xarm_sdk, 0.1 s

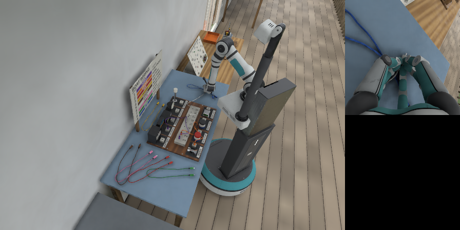R 514 3 821, 57 -44 -69, -75 -62 -22, 8, tips 0 -12 146, 10 -3 145, 6 9 145, -6 11 146, -11 -6 145. Base. Camera -632 1113 2196, 55 -35 -76, -49 -87 4
arm.set_servo_cartesian([513.6, 3.4, 820.8, -162.2, -43.2, -62.8])
arm.set_gripper_position(41)
arm.move_thumb(0.0, -11.7, 145.6)
arm.move_index(9.8, -3.3, 145.2)
arm.move_middle(6.3, 9.0, 145.2)
arm.move_ring(-6.2, 11.2, 146.2)
arm.move_little(-10.8, -6.0, 145.5)
base.move(0.0, 0.0, 0.0)

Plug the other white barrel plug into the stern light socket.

arm.set_servo_cartesian([512.0, 3.5, 820.5, -162.3, -43.3, -62.7])
arm.set_gripper_position(0)
arm.move_thumb(0.0, -7.4, 143.3)
arm.move_index(4.0, -1.2, 141.8)
arm.move_middle(3.2, 4.2, 142.0)
arm.move_ring(-2.3, 3.3, 141.8)
arm.move_little(-4.9, -1.4, 142.0)
base.move(0.0, -0.1, 0.0)
